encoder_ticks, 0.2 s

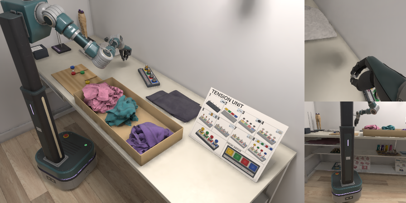R joints 12 48 -26 99 31 -55 28, 528 -283 908, -1 0 -100, 100 2 -1, 6, tips 16 37 124, 24 57 125, 6 57 125, -10 43 56, -22 42 51. Torso joints 853. Base. Camera -909 -1329 1827, 70 39 -60, 49 -87 0
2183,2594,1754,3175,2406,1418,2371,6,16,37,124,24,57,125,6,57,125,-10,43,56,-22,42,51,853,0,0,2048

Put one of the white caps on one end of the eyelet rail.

2213,2629,1762,3086,2501,1474,2282,0,17,55,117,22,48,122,5,48,121,-10,44,55,-22,42,51,853,0,0,2048
